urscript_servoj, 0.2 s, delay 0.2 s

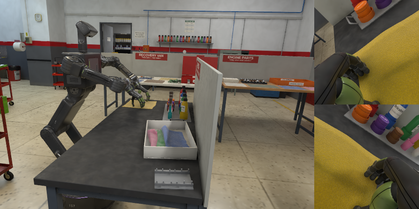R joints 67 -10 -98 89 -152 91 -74, 395 175 17, 4 9 -100, 100 -2 4, 63, tips 15 8 124, 21 86 126, 4 88 125, -12 84 122, -27 85 109. L joints 46 89 -78 118 42 -31 57, 396 378 17, 3 -10 -99, -100 1 -3, 60, tips 15 -9 125, 21 -83 125, 5 -86 125, -12 -84 122, -27 -82 111. Torso joints 440. Base. Camera 784 -1496 481, -13 96 -25, 99 14 4
servoj([1.1696, -0.1722, -1.7158, 1.5565, -2.6486, 1.5850, -1.2988]) # right
rq_move(86) # right
set_thumb([0.015, 0.008, 0.124]) # right
set_index([0.021, 0.086, 0.126]) # right
set_middle([0.004, 0.088, 0.125]) # right
set_ring([-0.012, 0.084, 0.122]) # right
set_little([-0.027, 0.085, 0.109]) # right
servoj([0.8068, 1.5603, -1.3548, 2.0667, 0.7309, -0.5348, 0.9896]) # left
rq_move(95) # left
set_thumb([0.015, -0.009, 0.125]) # left
set_index([0.021, -0.083, 0.125]) # left
set_middle([0.005, -0.086, 0.125]) # left
set_ring([-0.012, -0.084, 0.122]) # left
set_little([-0.027, -0.082, 0.111]) # left
set_torso([0.440])
set_base([0.000, 0.000, 0.0000])

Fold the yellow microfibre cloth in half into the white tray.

servoj([1.1659, -0.1707, -1.7265, 1.5551, -2.6604, 1.5811, -1.2927]) # right
rq_move(150) # right
set_thumb([0.016, 0.024, 0.123]) # right
set_index([0.021, 0.076, 0.125]) # right
set_middle([0.004, 0.079, 0.124]) # right
set_ring([-0.012, 0.076, 0.122]) # right
set_little([-0.027, 0.078, 0.109]) # right
servoj([0.7998, 1.5577, -1.3618, 2.0616, 0.6986, -0.5216, 1.0157]) # left
rq_move(166) # left
set_thumb([0.016, -0.025, 0.124]) # left
set_index([0.021, -0.073, 0.124]) # left
set_middle([0.004, -0.074, 0.125]) # left
set_ring([-0.012, -0.072, 0.122]) # left
set_little([-0.028, -0.073, 0.109]) # left
set_base([0.000, 0.000, -0.0001])
